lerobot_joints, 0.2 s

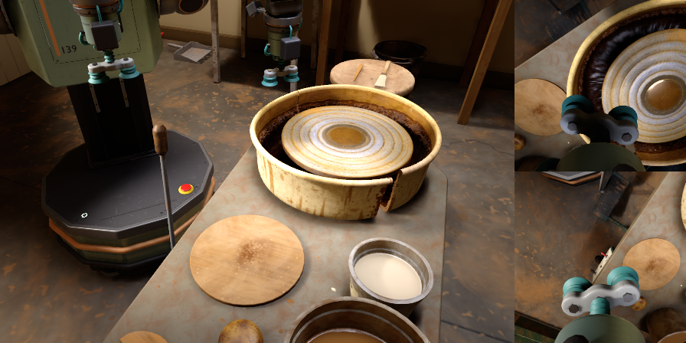R joints 137 -2 65 84 68 -49 -5, 494 16 796, 0 0 -100, 0 100 0, 40. L joints 149 -15 -36 114 -39 -40 1, 475 328 724, 0 0 -100, 0 100 0, 40. Torso joints 323. Camera 1142 4 1069, -73 30 -62, 38 92 -1
{"right_j1.pos": 137.2, "right_j2.pos": -1.7, "right_j3.pos": 64.6, "right_j4.pos": 84.3, "right_j5.pos": 68.3, "right_j6.pos": -49.3, "right_j7.pos": -5.1, "right_grip.pos": 100, "left_j1.pos": 148.8, "left_j2.pos": -15.2, "left_j3.pos": -35.6, "left_j4.pos": 114.0, "left_j5.pos": -38.7, "left_j6.pos": -39.6, "left_j7.pos": 0.9, "left_grip.pos": 100, "t1.pos": 323.0}

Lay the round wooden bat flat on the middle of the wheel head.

{"right_j1.pos": 137.7, "right_j2.pos": 2.1, "right_j3.pos": 64.6, "right_j4.pos": 88.6, "right_j5.pos": 68.4, "right_j6.pos": -48.2, "right_j7.pos": -5.1, "right_grip.pos": 100, "left_j1.pos": 146.8, "left_j2.pos": -13.8, "left_j3.pos": -28.0, "left_j4.pos": 107.4, "left_j5.pos": -35.4, "left_j6.pos": -41.0, "left_j7.pos": 7.2, "left_grip.pos": 100, "t1.pos": 322.8}
